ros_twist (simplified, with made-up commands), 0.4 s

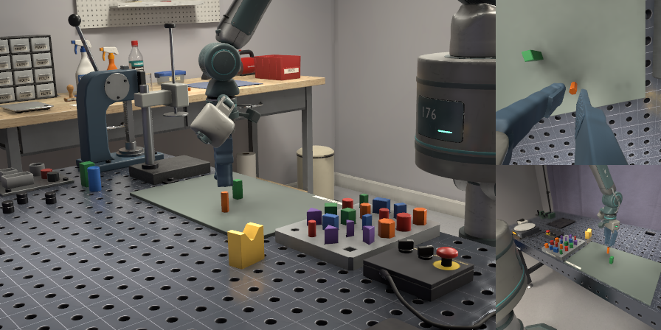R 647 -100 81, 0 0 -100, 28 96 0, 23. Base. Camera 1148 1090 425, -41 -88 -24, -90 43 -4

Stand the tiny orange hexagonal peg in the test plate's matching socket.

twist: {linear: {x: 0.002, y: 0.000, z: -0.060}, angular: {x: 0.00, y: 0.00, z: 0.00}}
gripper: {position: 0.023}
cmd_vel: {linear: {x: 0.000, y: 0.000}, angular: {z: 0.000}}
